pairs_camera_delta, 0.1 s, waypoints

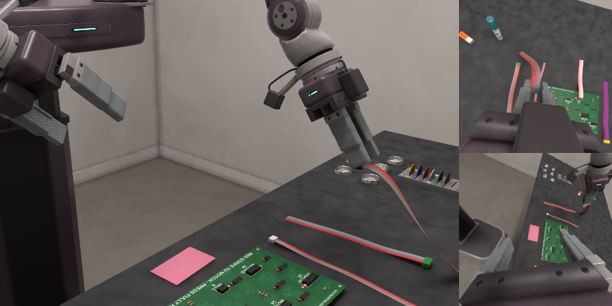R -180 -41 595, 53 47 70, 85 -27 -46, 94. L 191 2 687, 43 90 -4, -62 26 -74, 22. Camera 423, 2 -94 -35

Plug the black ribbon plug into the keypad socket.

R: position x=+0 y=+0 z=+0 rotation rx=+0.0 ry=+0.0 rz=-0.1 | L: position x=-44 y=+10 z=-27 rotation rx=+0.9 ry=-2.1 rz=+0.5 grip=-22
